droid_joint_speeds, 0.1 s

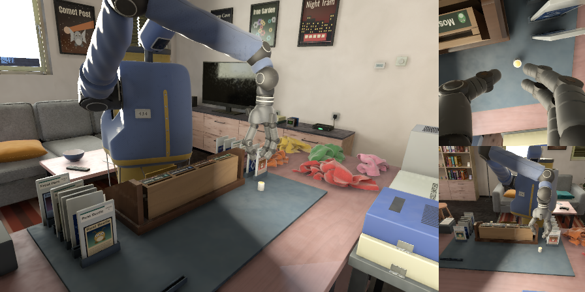R joints 125 -7 -105 97 -66 32 96, 588 290 151, 0 -1 -100, -17 98 -1, 36, tips 0 -30 177, 15 28 178, -15 28 178. Torso joints 469. Base. Camera 1341 -219 436, -87 40 -28, 41 91 4

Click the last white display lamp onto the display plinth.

[-0.21, -0.12, -0.15, -0.04, 0.12, -0.22, 0.05, 0.76, 0.000, 0.000, 0.000, 0.000, 0.000, 0.000, 0.000, 0.000, 0.000, 0.001, 0.000, 0.000, 0.00]
